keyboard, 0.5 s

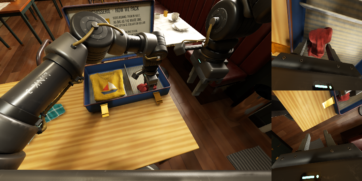R 199 306 257, 1 100 0, -1 0 100, 46. L 70 522 428, 0 100 0, -26 0 96, 66. Base. Head 0 52. Camera 555, 0 79 61, 100 0 0

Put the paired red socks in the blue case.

L> d1 r49
